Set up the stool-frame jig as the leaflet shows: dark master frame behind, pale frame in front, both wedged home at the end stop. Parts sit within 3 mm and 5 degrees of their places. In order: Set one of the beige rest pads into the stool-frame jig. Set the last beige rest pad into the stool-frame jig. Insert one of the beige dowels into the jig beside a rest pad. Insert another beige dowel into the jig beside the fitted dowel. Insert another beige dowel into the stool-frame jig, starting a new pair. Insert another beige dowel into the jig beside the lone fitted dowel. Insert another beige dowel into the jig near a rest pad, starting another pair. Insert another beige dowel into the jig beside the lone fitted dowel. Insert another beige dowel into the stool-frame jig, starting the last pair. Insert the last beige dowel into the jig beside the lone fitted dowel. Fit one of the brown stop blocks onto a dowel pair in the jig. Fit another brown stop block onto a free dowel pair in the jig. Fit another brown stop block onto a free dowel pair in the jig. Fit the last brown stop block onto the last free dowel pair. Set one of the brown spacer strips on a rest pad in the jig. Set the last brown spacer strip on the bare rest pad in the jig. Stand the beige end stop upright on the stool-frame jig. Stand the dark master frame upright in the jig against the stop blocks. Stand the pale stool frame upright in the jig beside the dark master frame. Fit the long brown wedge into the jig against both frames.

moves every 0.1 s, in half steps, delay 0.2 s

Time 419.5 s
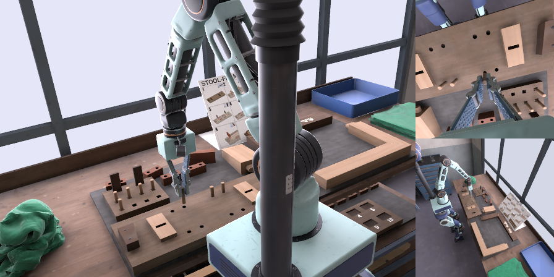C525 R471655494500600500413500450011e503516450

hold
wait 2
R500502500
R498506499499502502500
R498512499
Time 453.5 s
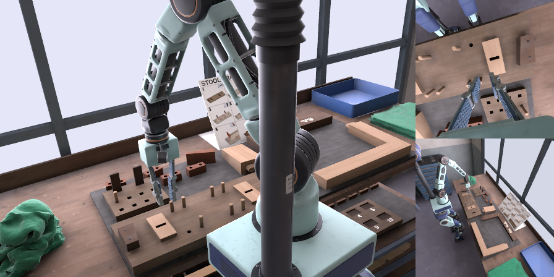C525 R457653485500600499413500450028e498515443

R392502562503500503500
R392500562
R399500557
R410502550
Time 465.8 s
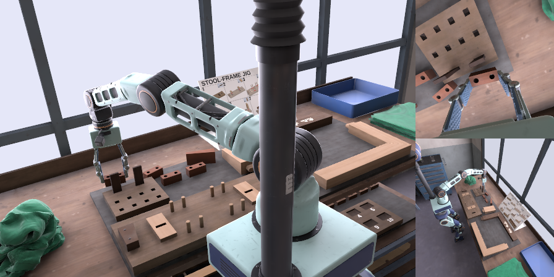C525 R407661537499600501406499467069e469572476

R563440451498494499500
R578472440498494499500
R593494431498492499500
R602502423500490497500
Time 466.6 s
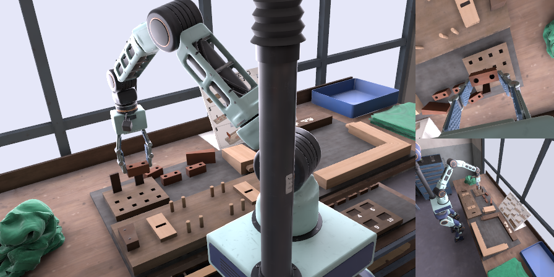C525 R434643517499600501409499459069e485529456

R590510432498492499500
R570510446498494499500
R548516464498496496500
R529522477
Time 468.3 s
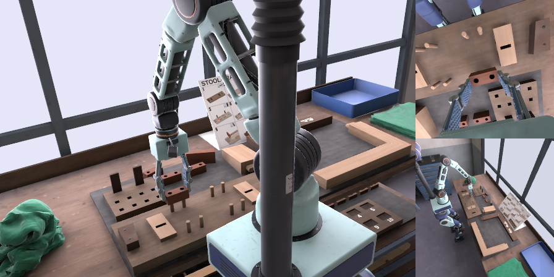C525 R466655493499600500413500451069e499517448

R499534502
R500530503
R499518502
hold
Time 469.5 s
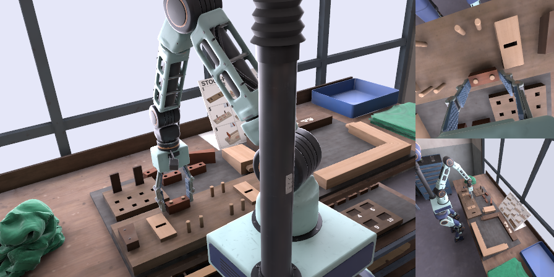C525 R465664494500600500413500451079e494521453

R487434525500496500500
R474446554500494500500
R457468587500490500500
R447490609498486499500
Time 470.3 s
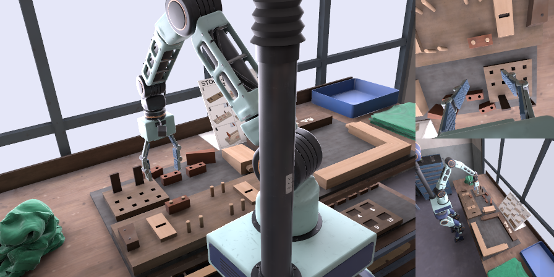C525 R454649517500600500418500442090e493525459

R443508619502486501500
R450528601502486501500
R461556579503490503500
R474568551503494503500
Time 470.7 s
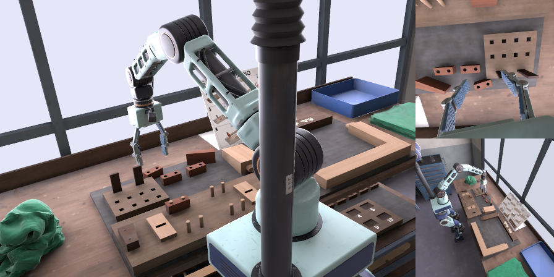C525 R441649543500600499425500434090e485544476

R486564527
R494544511
R499518502
hold
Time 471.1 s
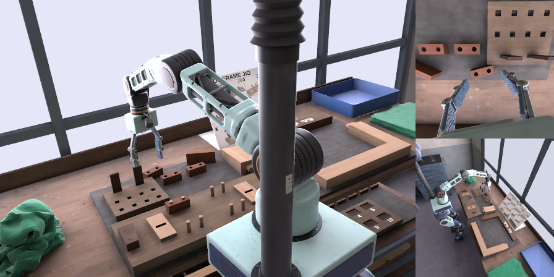C525 R436661555500600499429499430090e482564486

hold
hold
hold
R506514499501500498500
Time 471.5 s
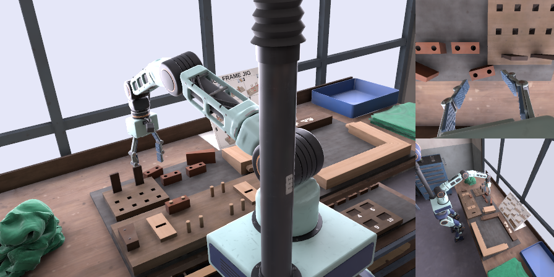C525 R435664555500600500429500430090e482565486

R510526498
R507532498
R503526500
R500516500
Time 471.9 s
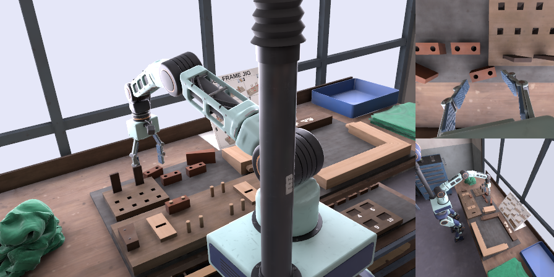C525 R436666555500600500429500430090e481565486

R500504500
hold
R500500500500500500471
hold
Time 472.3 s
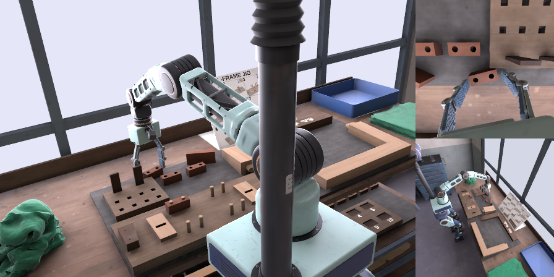C525 R437670554500600500429500430090e481567486

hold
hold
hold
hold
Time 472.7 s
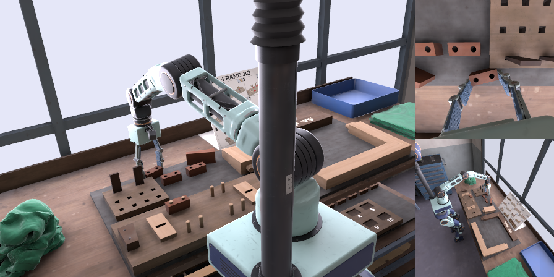C525 R437670554500600500429500430069e481567486

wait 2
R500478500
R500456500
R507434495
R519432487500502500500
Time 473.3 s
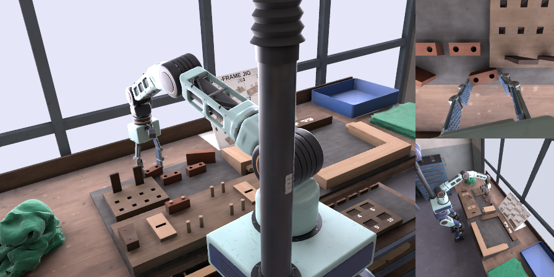C525 R437667555500600500429500430069e481566486

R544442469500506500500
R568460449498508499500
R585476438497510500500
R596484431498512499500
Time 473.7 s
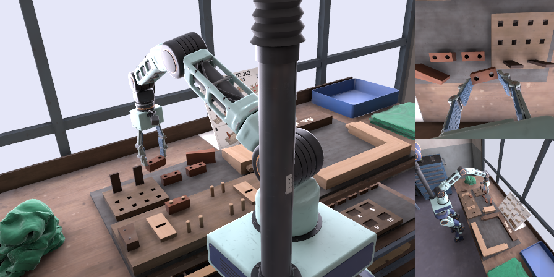C525 R443655550500600501427501432070e485552482

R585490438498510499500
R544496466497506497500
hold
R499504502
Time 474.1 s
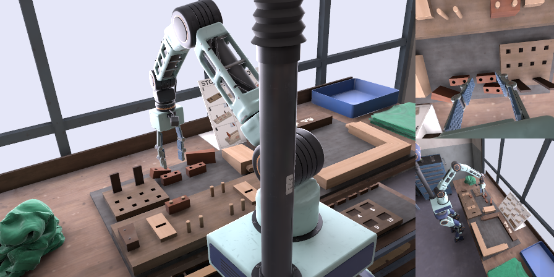C525 R461651537499600501422500437061e494533472

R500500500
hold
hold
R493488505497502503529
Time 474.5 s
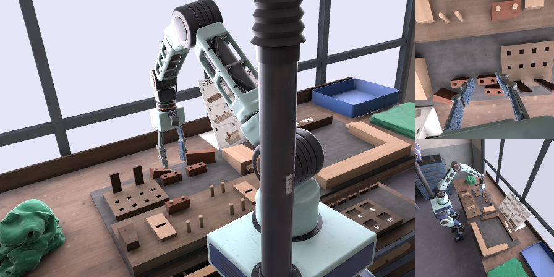C525 R461651537500600500422500438061e495533472

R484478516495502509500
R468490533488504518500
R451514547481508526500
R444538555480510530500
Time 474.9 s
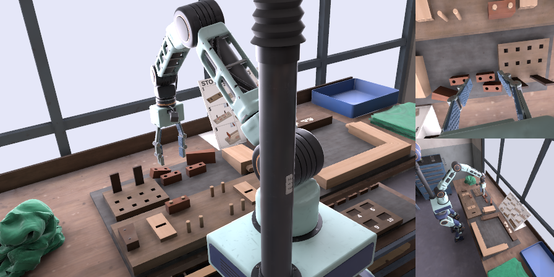C525 R459648539495600497421495439080e496533473

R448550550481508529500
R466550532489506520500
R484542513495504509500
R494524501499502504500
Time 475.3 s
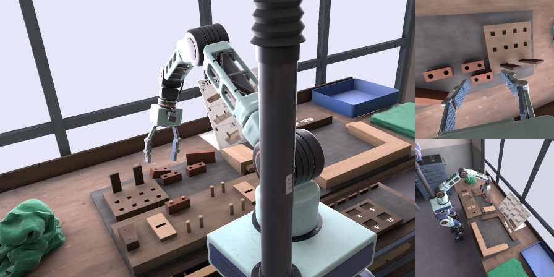C525 R448657550476596484421471446090e499549489

R500510500
hold
hold
hold
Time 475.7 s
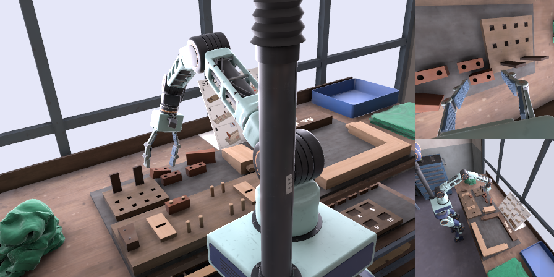C525 R447661550474595483421468447090e499554492

R499514502502500501500
R500528503
R502534501
R499528502
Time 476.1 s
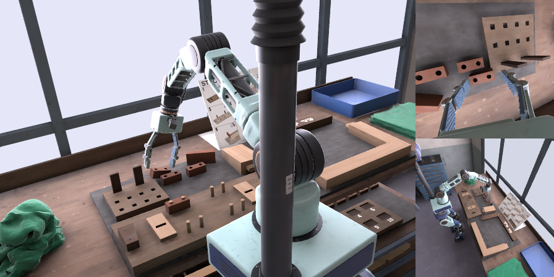C525 R447662551473595483421468447090e499554492

R500516500
R500508500
hold
R500500500502500501471
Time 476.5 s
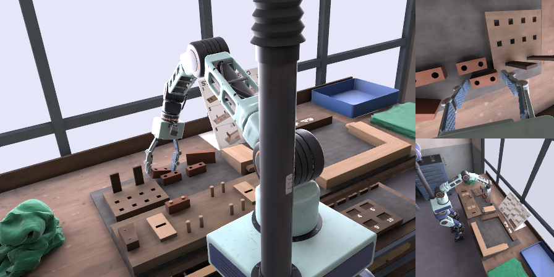C525 R447668551473595483421468447090e499558494

hold
R500498500
hold
hold
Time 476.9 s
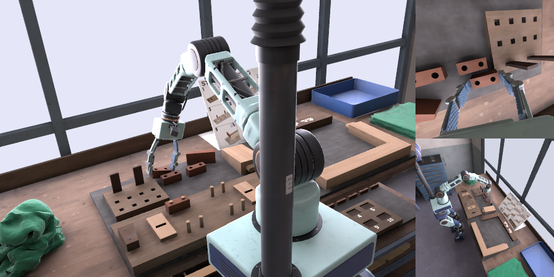C525 R447668551472595484422468447073e499557494

hold
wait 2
R501478498
R507456495
R524444481501500496500
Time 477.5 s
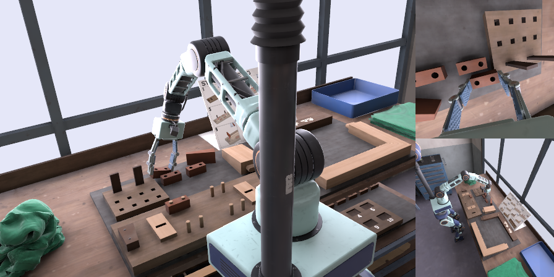C525 R447668551472595484422468447069e499557494

R542446465504502493500
R564456447506502489500
R582472432506502487500
R588482425506504484500
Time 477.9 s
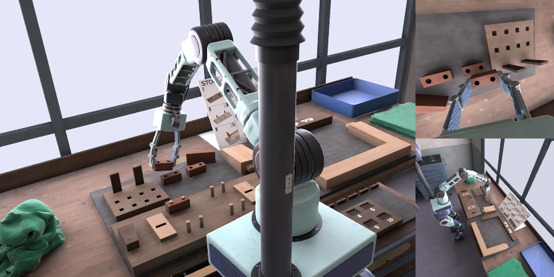C525 R452657547475596486420471447069e502546488

R588482425506504484500
R588482428506502484500
R591482424506502484500
R588482425506504484500
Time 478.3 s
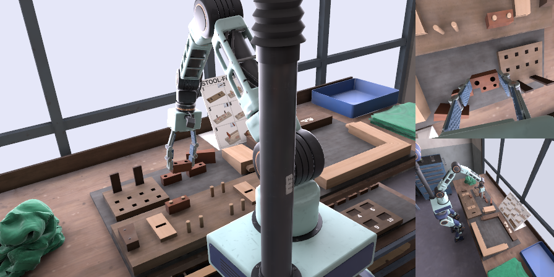C525 R470652532484598493417482448069e507528474

R585484428506504484500
R566490445505502488500
R546498463502502491500
R529508477501502493500
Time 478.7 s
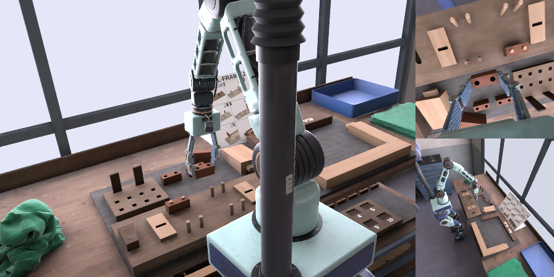C525 R487649517493600498414493449069e513516459

R517516486
R509516492
R504514498
hold
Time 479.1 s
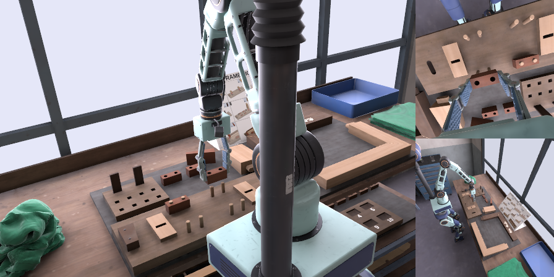C525 R496650510499600500413499450069e515514455

hold
hold
hold
hold
R501508498503500500500
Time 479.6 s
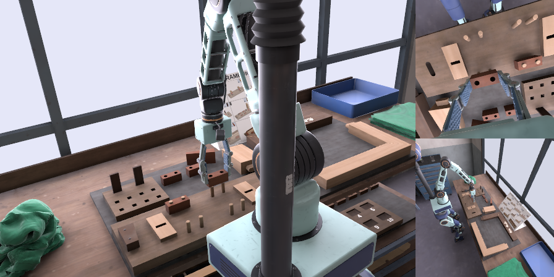C525 R497652509499600500413499450069e515514456

R501518498
R500522500
R500524503
R500528503
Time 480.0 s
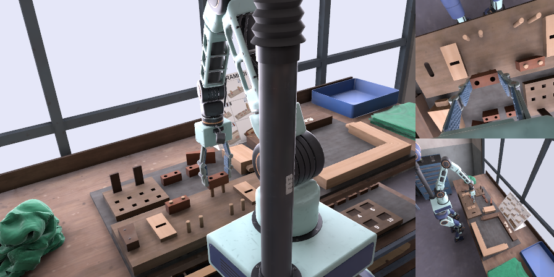C525 R497654509499600501413500450069e514515456

R500530500
R499530502
R500528500
R499516502
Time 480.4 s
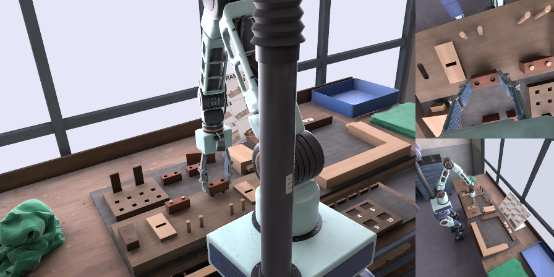C525 R497661509499600501413500450069e512517461

hold
hold
R500504500500500500510
hold
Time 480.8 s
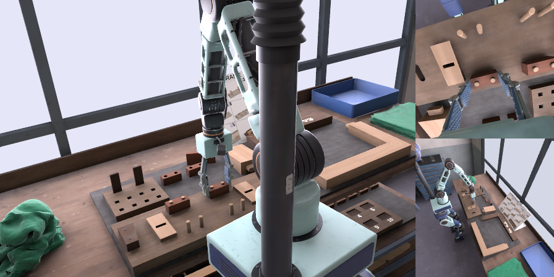C525 R497663510499600501413500450069e511519463

hold
hold
R500488500
R500470500
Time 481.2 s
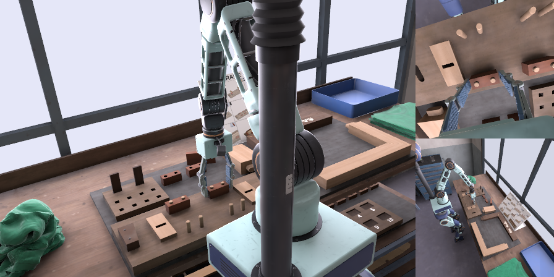C525 R497664510499600501413500450079e511519464

R496460507500500500511
R492462519
R483478543e486506504
R472496568
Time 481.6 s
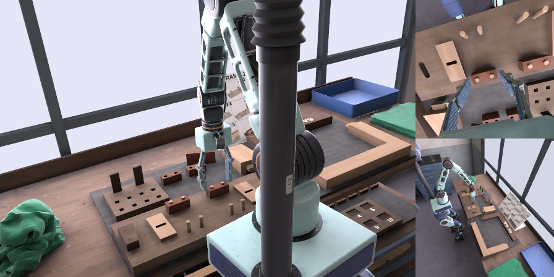C525 R497657511499600501413500450083e512517460

R463510589
R460514599
R458512605500500500500
R458512608
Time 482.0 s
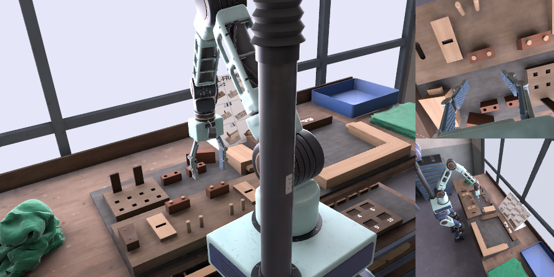C525 R491656523499600501413500450090e508522466

R460512599
R464512587
R472516568
R484522541
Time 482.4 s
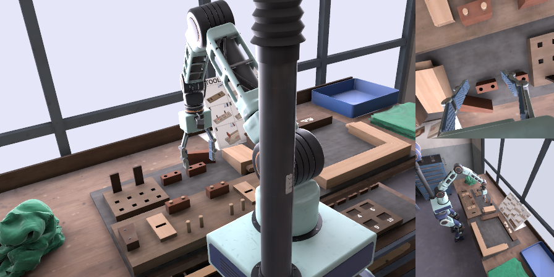C525 R482659546500600500413499450090e502535479

R493520518
R498510506
R499502502500500500500
hold
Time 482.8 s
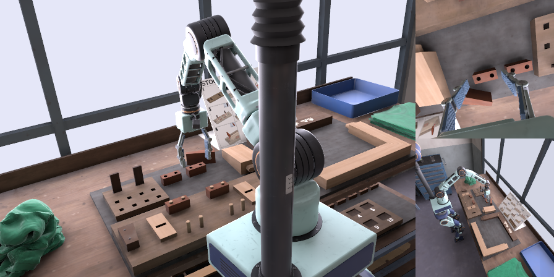C525 R478663556499600500413499450090e500544486

hold
hold
hold
R500516500
R497532500501502498500
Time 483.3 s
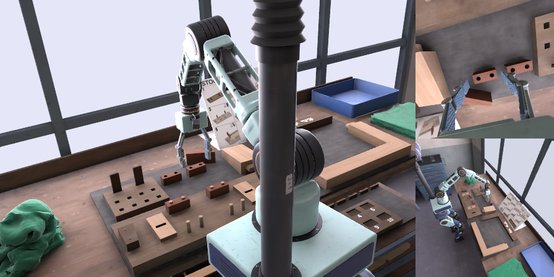C525 R478663556499600500413499450090e500545486

R497536500
R500528500
R500518500
R500506500
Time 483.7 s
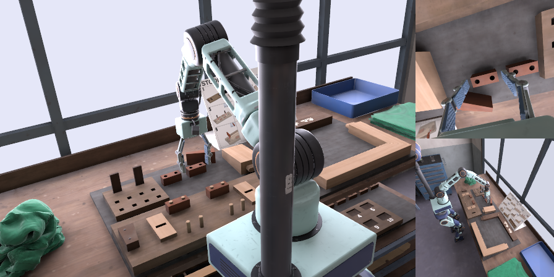C525 R477669556500600500413500451090e498547487

hold
R500498500500500500471
R500500500
hold
